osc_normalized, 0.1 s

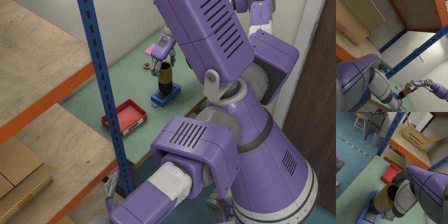R 432 -268 155, 0 -1 -100, 24 97 -1, 66, tips 15 6 125, 24 87 126, 6 87 125, -10 40 66. L 230 243 230, 4 -100 -3, -100 -4 -8, 96, tips 15 12 123, 21 -106 124, 4 -106 125, -13 -107 122. Base. Camera -139 626 1170, 34 -54 -77, -86 -50 -3

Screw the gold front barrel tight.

[-0.001, 0.003, -0.001, 0.006, 0.002, 0.314, -0.38, 0.000, 0.000, 0.000, 0.000, 0.000, 0.000, 0.000, 0.000, 0.000, 0.000, 0.000, 0.000, 0.000, 0.000, 0.000, 0.000, 0.000, 0.000, -1.00, 0.000, 0.000, 0.000, 0.000, 0.000, 0.000, 0.000, 0.000, 0.000, 0.000, 0.000, 0.000, 0.000, 0.000, 0.000]
